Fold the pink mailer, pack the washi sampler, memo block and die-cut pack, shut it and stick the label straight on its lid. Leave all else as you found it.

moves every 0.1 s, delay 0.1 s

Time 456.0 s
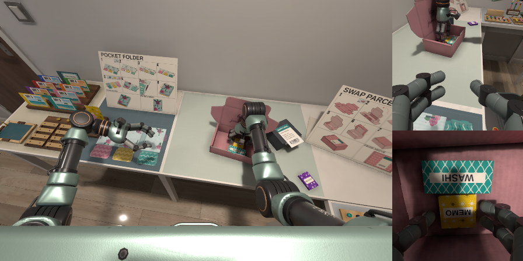C556 R556682354500600499405500532061t500460645i512538647m488538647e557624274 L453647337588547499498500400034t500526645i512475647m488475647e406623258 E500556

R501466499
R502471498
R504473498
R506476497500501500500t500496500i500504500m500504500
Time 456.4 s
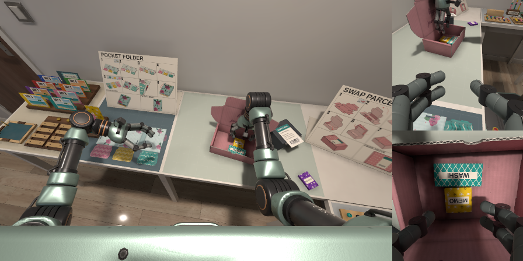C556 R556669353500600500405500533062t500460645i512538647m488538647e557624275 L453647337588547499498500400034t500526645i512475647m488475647e406623258 E500556

R514485490500505500500t500488500i500513500m500513500
R525495482500510500500t500487500i500514500m500514500
R536500474500514500500
R542500471500517500500t500495500
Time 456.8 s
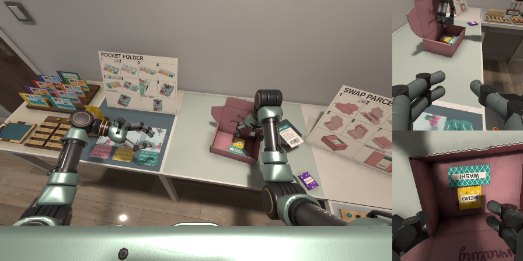C556 R564664348500600500409500542083t500449646i512550647m488550647e561625272 L453647337588547498498500400034t500526645i512475647m488475647e406623258 E500556

R545501469499518500500
R546501468499519500500
R545500468500519500500
R544500469500518500500
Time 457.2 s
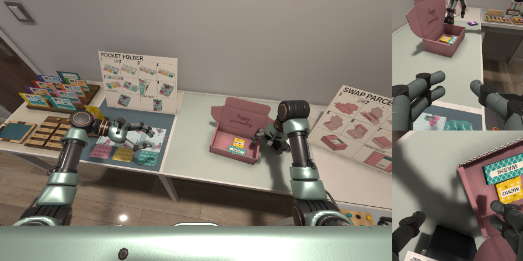C556 R582664336500600500423500564089t500446646i512553647m488553647e580627261 L453647337588547498498500400034t500526645i512475647m488475647e406623258 E500556

R545500469500518500500
R546500468500519500500
R546500468500519500500
R545501468500519500500
